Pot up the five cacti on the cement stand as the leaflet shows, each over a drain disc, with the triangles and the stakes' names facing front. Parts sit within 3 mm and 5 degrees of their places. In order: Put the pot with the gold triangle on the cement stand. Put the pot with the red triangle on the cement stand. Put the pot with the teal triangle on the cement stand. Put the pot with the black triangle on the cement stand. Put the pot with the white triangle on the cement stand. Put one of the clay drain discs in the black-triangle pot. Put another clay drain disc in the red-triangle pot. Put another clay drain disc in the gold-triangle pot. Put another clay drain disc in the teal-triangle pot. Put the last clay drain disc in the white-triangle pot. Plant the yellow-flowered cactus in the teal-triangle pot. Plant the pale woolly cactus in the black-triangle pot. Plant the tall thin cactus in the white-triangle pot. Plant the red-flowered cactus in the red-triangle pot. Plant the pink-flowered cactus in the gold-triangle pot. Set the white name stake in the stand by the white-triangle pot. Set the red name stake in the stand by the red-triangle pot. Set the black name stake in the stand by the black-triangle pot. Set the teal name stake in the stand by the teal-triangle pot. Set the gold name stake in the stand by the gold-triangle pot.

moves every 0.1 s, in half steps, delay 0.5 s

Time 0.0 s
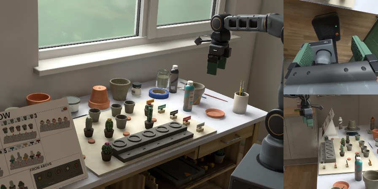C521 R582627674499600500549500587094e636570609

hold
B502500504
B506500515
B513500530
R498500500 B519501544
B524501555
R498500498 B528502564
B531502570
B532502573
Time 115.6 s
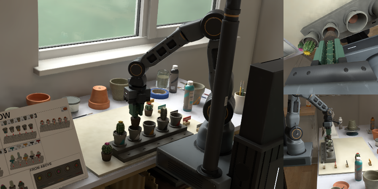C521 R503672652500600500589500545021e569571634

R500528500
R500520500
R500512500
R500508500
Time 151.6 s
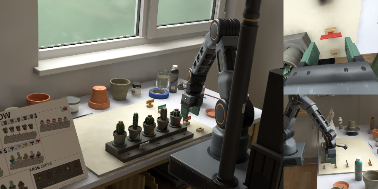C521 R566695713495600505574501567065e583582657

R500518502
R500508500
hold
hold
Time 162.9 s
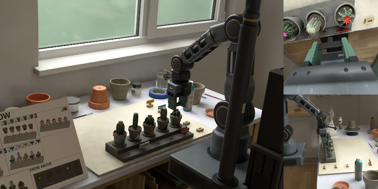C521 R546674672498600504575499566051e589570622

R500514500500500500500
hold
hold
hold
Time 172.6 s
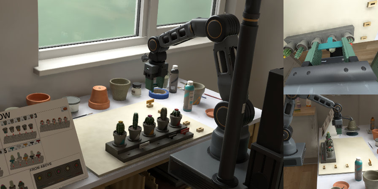C521 R520656689497600503575500566051e578573632

R466508396
R467522401
R469540405
R471560415
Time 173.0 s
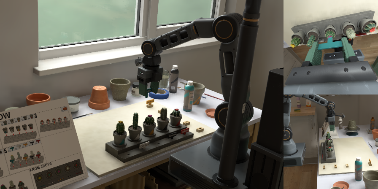C521 R513655667497600503575500566051e581571624

R477576425
R481588438
R485596450
R488598467
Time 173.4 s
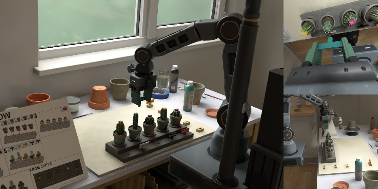C521 R506658645498600504575499566051e579571621

R493594480
R496574489
R499550496
R500526500
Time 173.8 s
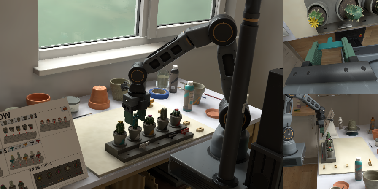C521 R502675629498600503575499566051e568574620

hold
hold
hold
R502504498
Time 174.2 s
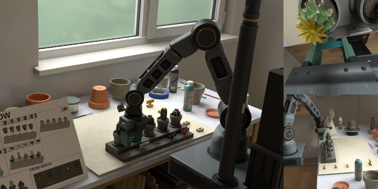C521 R500693625498600503575500566051e556579620

R503508496
R501508496
R500508498
hold
hold
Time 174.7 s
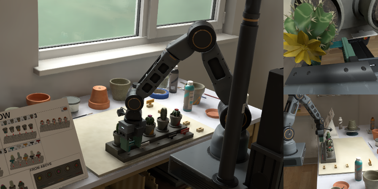C521 R500695626498600503575500566051e556580620

hold
R500504500
R500512500
R500516500
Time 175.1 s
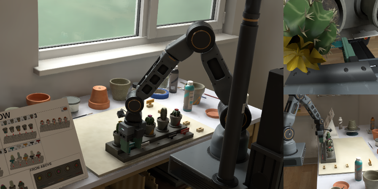C521 R501697625498600503575500566051e554580620

R500516500
R500514500
R500510500
hold
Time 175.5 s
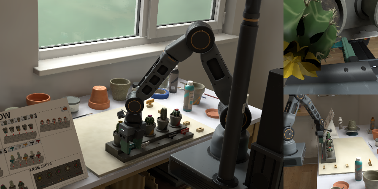C521 R501697625498600503575500566051e554581620

hold
hold
R500500500500500500510
hold
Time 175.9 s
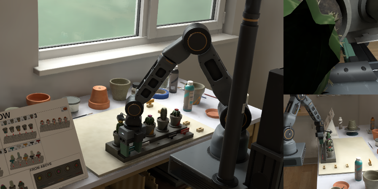C521 R501701625498600503575500566051e552582620

hold
hold
hold
hold
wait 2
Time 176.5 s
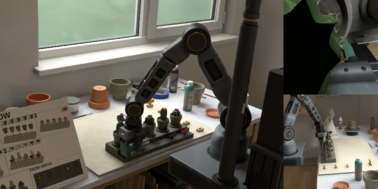C521 R501701625498600503575500566059e551582620

hold
R500478500500500500504
R500452502
R501426506
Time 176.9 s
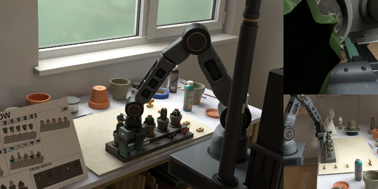C521 R501701625498600503575500566061e551582620

R501408514
R506398525
R507402538
R509408550
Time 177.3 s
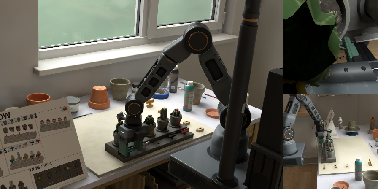C521 R501696625498600503575500566061e555580620

R511416563
R515426576
R516440588502500500500
R517458597
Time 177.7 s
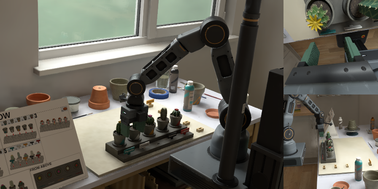C521 R502675630497600503575500566065e570574620

R518474603502500500500
R519490605
R521498608502500500500
R519502609
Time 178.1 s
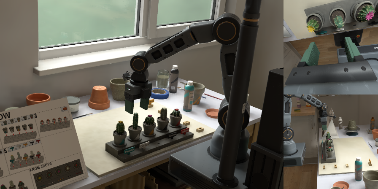C521 R505659646497600503575501567065e579572622

R519502609504500501500
R521504609
R521506608
R521510609502500502500
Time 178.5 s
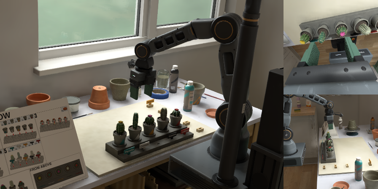C521 R508655665496600503575501567065e578572625

R519514609
R519518607504500501500
R519522607504500501500
R519528605
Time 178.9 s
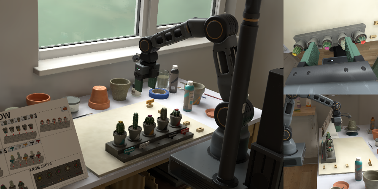C521 R512656691496600504575500567065e573575636

R519532605
R520538603504502501500
R520542603
R519548599502500502500
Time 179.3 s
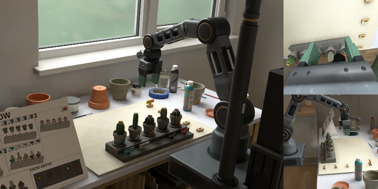C521 R516659714494600506574500567065e569581649

R517556595
R516568588502500500500
R514576580
R513584563
